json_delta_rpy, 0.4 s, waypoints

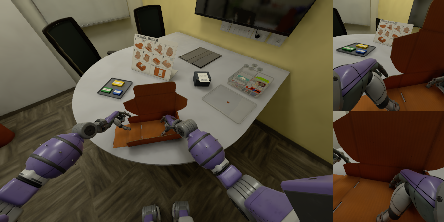R 475 -16 766, 2 51 -86, 100 -3 1, 53, tips 17 0 124, 15 92 125, 6 43 74, -10 40 66. L 504 172 814, 5 -67 -74, -100 -8 0, 51, tips 15 -2 124, 15 -91 125, 6 -44 74, -10 -40 66. Base. Head -6 52. Camera 135 -8 1362, 61 -6 -79, -11 -99 0

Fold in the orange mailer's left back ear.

{"right": {"position": {"x": -2.3, "y": -0.5, "z": -11.8}, "rotation": {"roll": -0.5, "pitch": 0.2, "yaw": -0.3}, "grip": 0.39, "thumb": {"thumb_x": -7.2, "thumb_y": 8.0, "thumb_z": 0.0}, "index": {"index_x": -3.0, "index_y": 1.0, "index_z": 0.0}, "ring": {"ring_x": 0.0, "ring_y": 0.1, "ring_z": 0.4}}, "left": {"position": {"x": -47.1, "y": -26.2, "z": -14.5}, "rotation": {"roll": -6.9, "pitch": -0.6, "yaw": 0.5}, "index": {"index_x": 0.0, "index_y": -0.1, "index_z": 0.0}, "middle": {"middle_x": 0.0, "middle_y": 0.0, "middle_z": 0.1}, "ring": {"ring_x": 0.0, "ring_y": 0.0, "ring_z": 0.1}}, "base": {"forward": -0.2, "left": 0.0, "turn_left": 0.0}, "head": {"pan": 0.0, "tilt": -0.1}}
